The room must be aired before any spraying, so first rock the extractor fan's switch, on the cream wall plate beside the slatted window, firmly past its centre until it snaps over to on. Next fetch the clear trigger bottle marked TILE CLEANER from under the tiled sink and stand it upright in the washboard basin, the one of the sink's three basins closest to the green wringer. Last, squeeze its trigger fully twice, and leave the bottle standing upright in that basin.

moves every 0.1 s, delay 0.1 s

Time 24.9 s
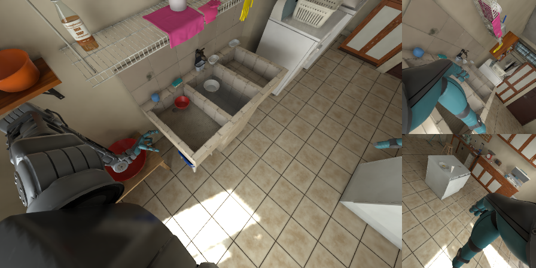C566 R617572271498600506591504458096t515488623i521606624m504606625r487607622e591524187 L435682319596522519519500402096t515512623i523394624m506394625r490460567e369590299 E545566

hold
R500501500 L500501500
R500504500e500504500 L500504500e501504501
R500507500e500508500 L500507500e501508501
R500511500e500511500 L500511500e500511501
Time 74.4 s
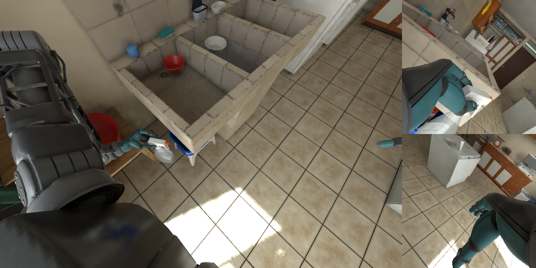C566 R616568270498600506591504458096t515488623i521606624m504606625r487607622e590521186 L447636302596524485484503401018t514473624i522439625m505441625r490457556e392552325 E545566

R500478500e500478500 L500477501e501477500
R500478500e500478500 L500477501e501477500
R500478500e500478500 L499478500e501478500
R500479500e500479500 L499478500e500479500
R500479500e500479500 L500478500e501478500
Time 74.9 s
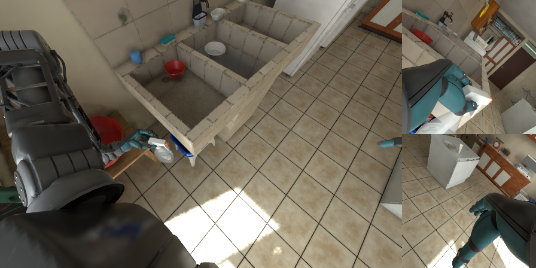C566 R617570269498600506590504457096t515488623i521606624m504606625r487607622e590522185 L448639302596524485483503401018t514473624i522439625m505441625r490457556e393553326 E545566

R500479500e500479500 L500478500e501478500
R500479501e500479500 L500478500e501478501
R500479501e500479500 L500478500e501478500
R500479500e500479500 L500478501e501478500
R500480500e500479500 L500480501e500479500
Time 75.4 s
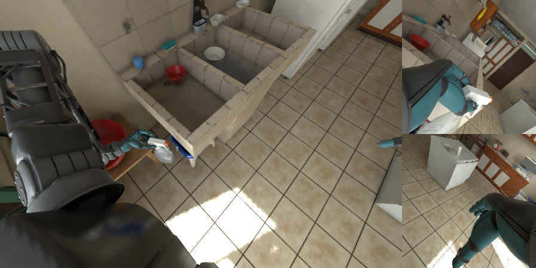C566 R617571270498600506591504458096t515488623i521606624m504606625r487607622e590524187 L448640302596524485484503401018t514473624i522439625m505441625r490457556e393555326 E545566

R500480500e501479500 L500479500e500479500
R499478500e501478500 L500477500e500477500
R500476500e500477500 L500475500e501475500
R500477500e500477500 L500476501e501476500
R500477500e500477500 L499476500e501476501
